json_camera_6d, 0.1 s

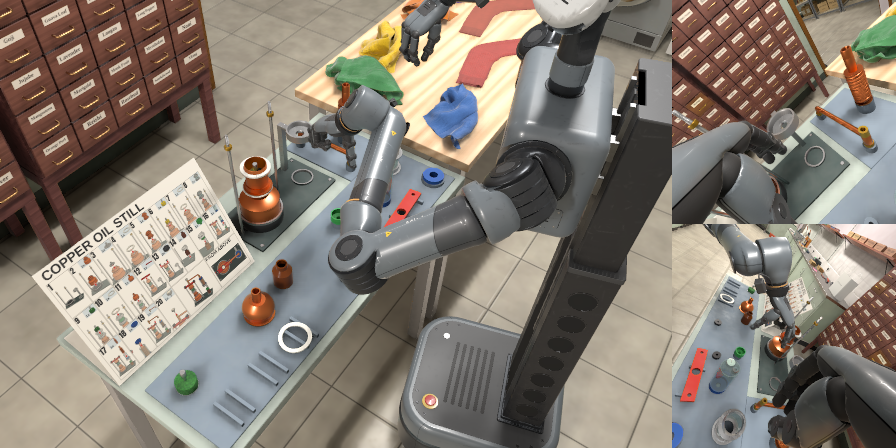R 202 -401 1486, 0 67 74, -87 36 -33, 9, tips 17 34 123, 25 60 124, 6 59 125, -13 40 67. L -3 -171 1457, 0 67 74, 72 52 -47, 96, tips 17 10 123, 29 -103 124, 6 -104 125, -13 -40 66. Base. Camera 1956, 0 -67 -74
{"right": {"position": [0.202, -0.401, 1.486], "rotation": [0.489, 0.650, -0.582, -0.872, 0.363, -0.327], "gripper": 0.009, "thumb": [0.017, 0.034, 0.123], "index": [0.025, 0.060, 0.124], "middle": [0.006, 0.059, 0.125], "ring": [-0.013, 0.040, 0.067]}, "left": {"position": [-0.003, -0.171, 1.457], "rotation": [0.697, -0.534, 0.479, 0.717, 0.516, -0.468], "gripper": 0.096, "thumb": [0.017, 0.010, 0.123], "index": [0.029, -0.103, 0.124], "middle": [0.006, -0.104, 0.125], "ring": [-0.013, -0.040, 0.066]}, "base": [0.000, 0.000, 0.000]}

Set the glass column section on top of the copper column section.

{"right": {"position": [0.202, -0.401, 1.486], "rotation": [0.489, 0.650, -0.582, -0.873, 0.363, -0.327], "gripper": 0.009, "thumb": [0.017, 0.033, 0.123], "index": [0.025, 0.060, 0.125], "middle": [0.006, 0.059, 0.125], "ring": [-0.013, 0.040, 0.066]}, "left": {"position": [0.034, -0.187, 1.489], "rotation": [0.728, -0.510, 0.458, 0.685, 0.540, -0.489], "gripper": 0.095, "thumb": [0.017, 0.010, 0.123], "index": [0.029, -0.103, 0.124], "middle": [0.006, -0.104, 0.125], "ring": [-0.013, -0.040, 0.066]}, "base": [0.000, 0.000, 0.000]}
